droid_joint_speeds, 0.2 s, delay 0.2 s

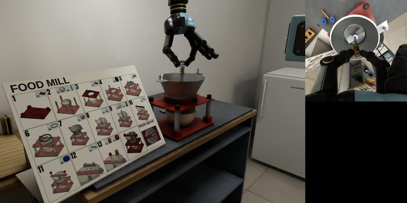R joints -25 37 -48 126 41 46 92, 516 -103 284, -15 9 -98, -80 -59 7, 15, tips 0 -18 175, 30 122 160, 0 20 177, -30 123 159. Torso joints 686. Base. Camera 175 722 393, 47 -83 -29, -87 -50 0

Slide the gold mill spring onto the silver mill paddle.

[0.09, 0.10, 0.11, -0.01, 0.11, -0.08, -0.08, 1.00, 0.000, 0.000, 0.000, 0.000, 0.000, 0.000, 0.000, 0.000, 0.000, 0.000, 0.000, 0.000, -0.001, 0.000, 0.000, 0.00]
